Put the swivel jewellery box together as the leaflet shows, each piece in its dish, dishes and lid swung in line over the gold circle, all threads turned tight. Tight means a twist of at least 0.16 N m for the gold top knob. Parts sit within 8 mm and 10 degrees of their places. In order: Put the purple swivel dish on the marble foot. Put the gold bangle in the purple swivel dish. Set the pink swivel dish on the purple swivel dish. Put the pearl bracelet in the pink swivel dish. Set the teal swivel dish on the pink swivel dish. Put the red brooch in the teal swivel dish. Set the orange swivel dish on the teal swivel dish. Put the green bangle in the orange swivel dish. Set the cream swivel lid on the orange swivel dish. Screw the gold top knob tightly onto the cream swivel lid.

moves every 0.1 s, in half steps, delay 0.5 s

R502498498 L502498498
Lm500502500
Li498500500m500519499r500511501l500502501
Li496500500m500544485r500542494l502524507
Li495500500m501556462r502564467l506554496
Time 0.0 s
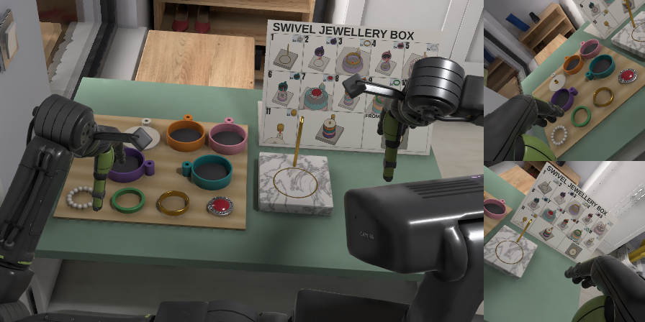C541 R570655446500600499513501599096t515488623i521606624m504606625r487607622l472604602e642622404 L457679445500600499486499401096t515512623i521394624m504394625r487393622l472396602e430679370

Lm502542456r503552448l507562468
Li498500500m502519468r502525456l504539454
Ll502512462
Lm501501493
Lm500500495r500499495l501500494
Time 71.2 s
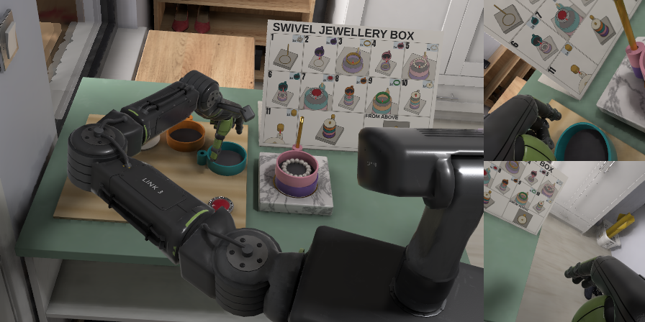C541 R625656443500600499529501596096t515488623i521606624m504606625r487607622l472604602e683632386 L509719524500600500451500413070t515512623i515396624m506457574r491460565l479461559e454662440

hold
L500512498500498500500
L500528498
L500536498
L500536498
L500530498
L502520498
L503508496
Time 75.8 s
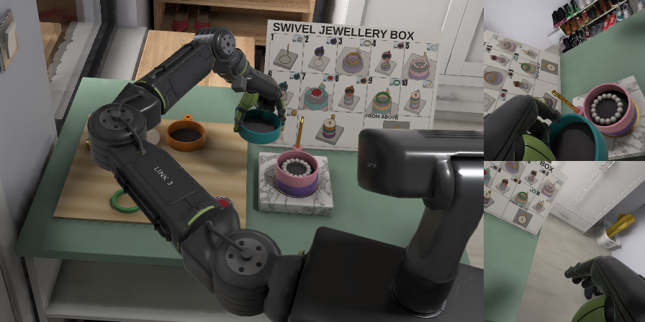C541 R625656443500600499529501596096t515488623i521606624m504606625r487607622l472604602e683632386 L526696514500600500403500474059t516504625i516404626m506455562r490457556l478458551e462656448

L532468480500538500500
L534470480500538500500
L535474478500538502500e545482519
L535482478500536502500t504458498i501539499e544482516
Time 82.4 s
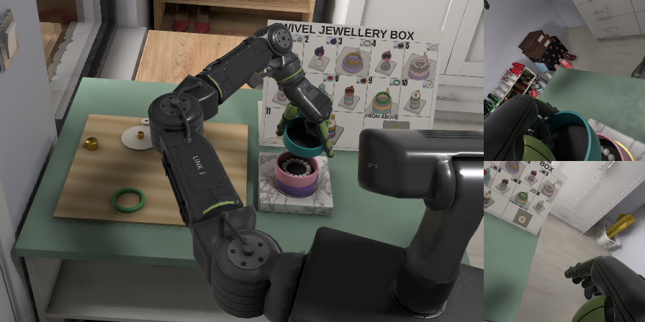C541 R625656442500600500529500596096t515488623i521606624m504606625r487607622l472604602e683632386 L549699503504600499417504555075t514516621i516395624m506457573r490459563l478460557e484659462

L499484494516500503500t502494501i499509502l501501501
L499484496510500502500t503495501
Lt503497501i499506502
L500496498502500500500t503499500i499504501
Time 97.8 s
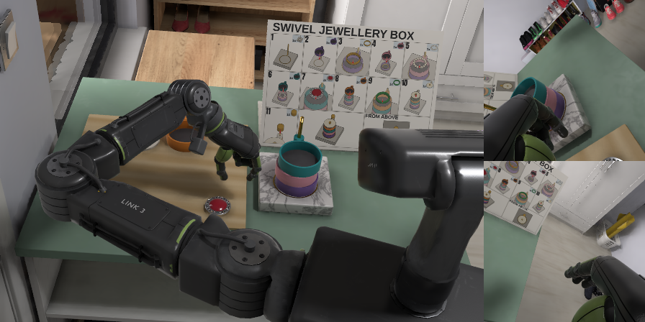C541 R625656442500600499529501596096t515488623i521606624m504606625r487607622l472604602e683632386 L514712489499599510400499497023t515480625i515426626m506458572r490460562l479461558e445666428

L462522487486498499500
L464528487486500499500
L477526492492500498500
L491520496
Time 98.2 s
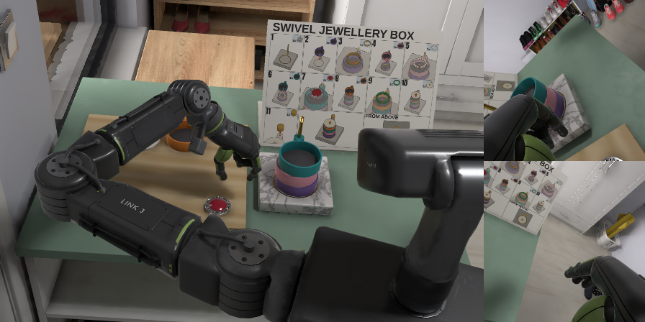C541 R625656443500600499529501596096t515488623i521606624m504606625r487607622l472604602e683632386 L514713489499600510400499497026t515482625i515425626m506456574r490460564l479461560e445666428

L498510498
hold
hold
L504512499
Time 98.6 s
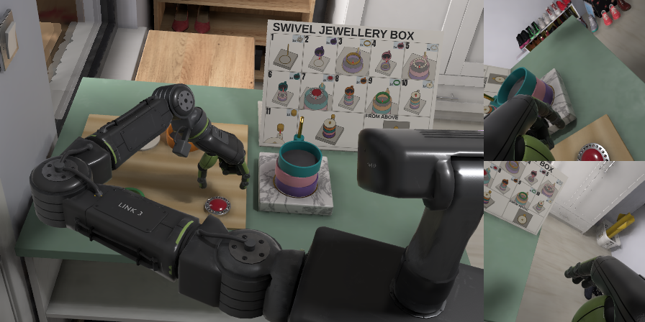C541 R625656442500600499529501596096t515488623i521606624m504606625r487607622l472604602e683632386 L506717487500600501400500496045t515494625i515412626m506456574r490460565l479461560e443667425

L504528499
L502536498
L502536498
L502528498
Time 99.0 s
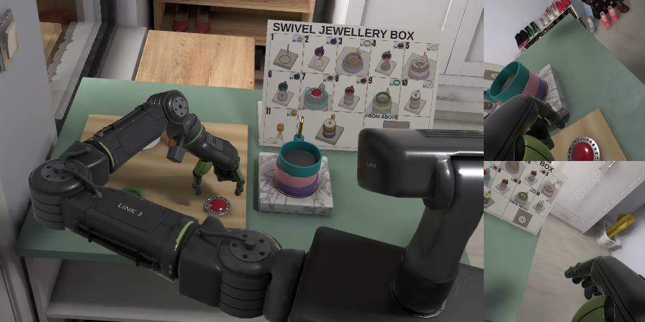C541 R625656443500600499529501596096t515488623i521606624m504606625r487607622l472604602e683632385 L505721486500600500400500496045t515495625i515412626m506456574r490460565l479461560e443667424

L500518498
L500508498
hold
hold
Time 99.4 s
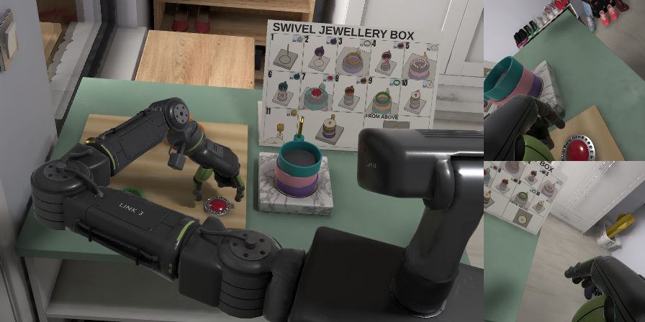C541 R625656443500600499529501596096t515488623i521606624m504606625r487607622l472604602e683632386 L505726486500600500400500496045t515495625i515412626m506456574r490460565l479461560e443668425

Lt500495500i500504500m500500499l500500499
Lt500490500i500509500m500500497r500500497l501500497
hold
Lt500491500i500509500m500500497r500500497
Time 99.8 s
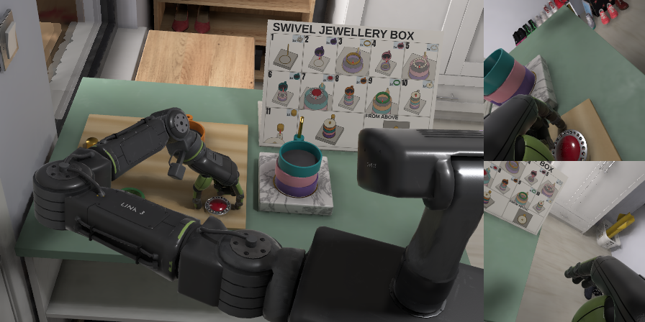C541 R625656442500600499529501596096t515488623i521606624m504606625r487607622l472604602e683632386 L505731486500600500400500496045t515495625i515412626m506456574r490460565l479461560e444669425

Lt500491499i500509499m500500497r500500497l501500497
Lt501491499i501509499m500500497
Lt501491499i501509499m500500497r500500497
Lt500490499i501510499m500500497r500499497l500500498
L500490498m500500497l500500498
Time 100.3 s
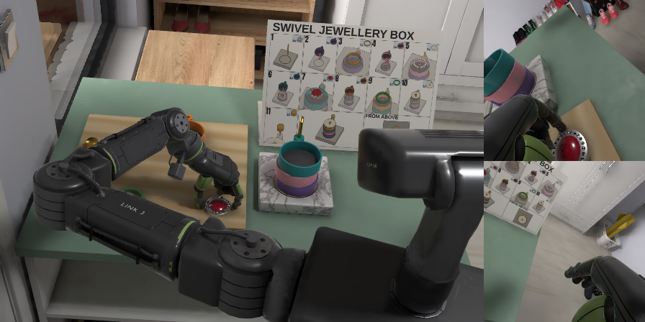C541 R625656442500600500529501596096t515488623i521606624m504606625r487607622l472604602e683632386 L505731486500600500400500496035t515488625i515419626m506456571r490460563l479461557e444669425

L502478498m500500497r500499498l500499498
L506462501
L512448502502500500500t501490499m500499498r499499498l500499499
L526436505508500502500
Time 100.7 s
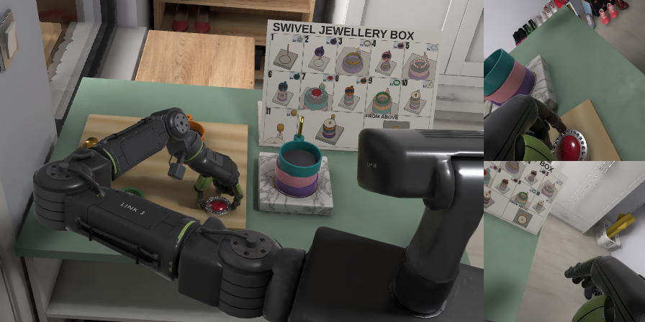C541 R625656442500600499529501596096t515488623i521606624m504606625r487607622l472604602e683632386 L505731486500600500400500496033t515486624i515420625m506456568r490460560l480461554e444669425

L539428509514502503500
L550430514522504502500m500500499r500498499l500499499
L558434517530504504500
L564440518534504504500
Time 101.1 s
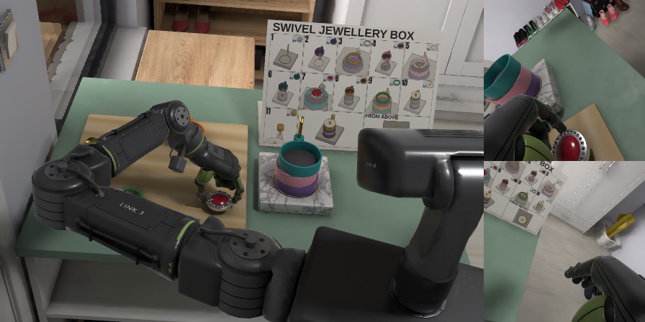C541 R625656443500600499529501596096t515488623i521606624m504606625r487607622l472604602e683632386 L506725487500600500400500496033t515486624i515420625m506456564r491459558l479460552e444668425

L568444519534504502500e517486526
L570450519534504502500e521482528
L573454522534504504500
L575462522532506504500
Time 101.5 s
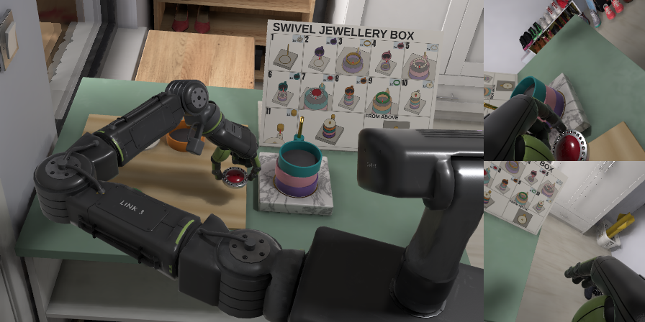C541 R625656443500600499529501596096t515488623i521606624m504606625r487607622l472604602e683632385 L515711490499599514400499498033t515486624i515420625m506455563r490458556l478459551e445667427

L575468522532506502500
L563484520528504501500
L550498516522504500500
L531514508514502501500
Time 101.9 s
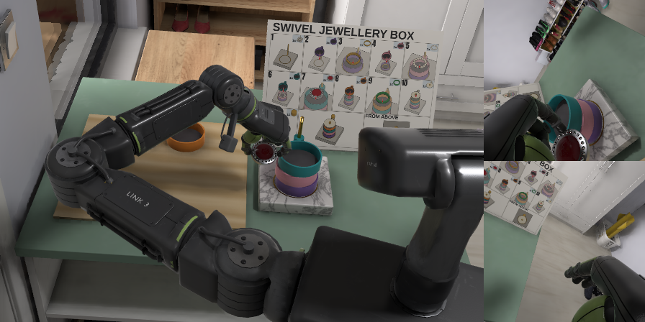C541 R625656443500600499529501596096t515488623i521606624m504606625r487607622l472604602e683632386 L529699496496592539400496500033t515486624i515420625m506455563r490457556l478459551e448664433

L514520503
L504512499502502498500
hold
hold
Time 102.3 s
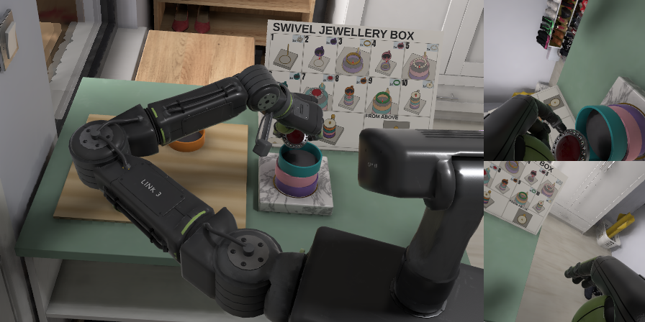C541 R625656443500600499529501596096t515488623i521606624m504606625r487607622l472604602e683632386 L544694502496581558400493503033t515486624i515420625m506455563r490457556l478459551e455662442

hold
L500498498
hold
L499500496
